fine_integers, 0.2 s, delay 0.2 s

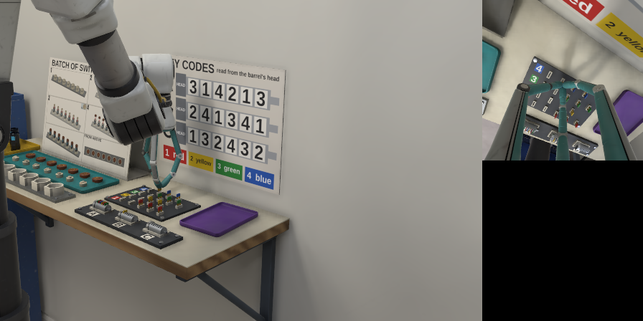R 552 97 38, 0 0 -100, -8 -100 0, 0, tips 0 -7 199, 5 4 199, -5 4 199. Camera -488 -880 524, 79 55 -28, 58 -81 3
55203,9673,3824,31374,-1184,61,0,0,-669,19903,482,381,19883,-491,367,19903

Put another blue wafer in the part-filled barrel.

49101,7471,5814,31370,-1186,53,0,0,-31,19696,-164,-130,19597,159,-153,19606
